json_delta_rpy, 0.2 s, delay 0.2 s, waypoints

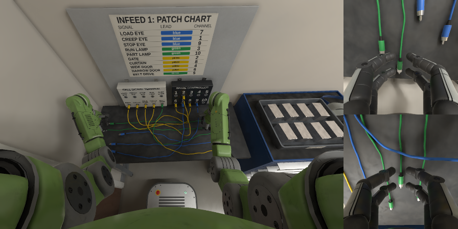R 498 -220 48, 0 3 -100, 100 5 0, 19, tips 19 -17 147, 18 18 147, -18 18 147, -18 -18 147. L 483 437 48, 0 -3 -100, -100 -6 1, 20, tips 19 18 147, 18 -18 146, -18 -18 147, -18 18 147. Base. Head 0 57. Camera 104 1 794, 54 0 -84, 0 -100 0

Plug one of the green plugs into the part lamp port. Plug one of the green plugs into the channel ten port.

{"right": {"position": {"x": -0.1, "y": -0.5, "z": -6.6}, "rotation": {"roll": 0.1, "pitch": 0.2, "yaw": 0.3}, "thumb": {"thumb_x": 0.0, "thumb_y": -0.8, "thumb_z": -0.1}, "index": {"index_x": 0.0, "index_y": 0.5, "index_z": -0.4}, "middle": {"middle_x": 0.0, "middle_y": 0.6, "middle_z": -0.1}, "ring": {"ring_x": 0.0, "ring_y": 0.3, "ring_z": -0.1}}, "left": {"position": {"x": 0.0, "y": -1.3, "z": -5.9}, "thumb": {"thumb_x": 0.0, "thumb_y": -0.1, "thumb_z": 0.0}, "index": {"index_x": 0.0, "index_y": -0.9, "index_z": 0.9}, "middle": {"middle_x": 0.0, "middle_y": 0.1, "middle_z": 0.0}, "ring": {"ring_x": 0.0, "ring_y": -0.3, "ring_z": -0.1}}, "base": {"forward": 0.7, "left": 0.0, "turn_left": 0.0}}
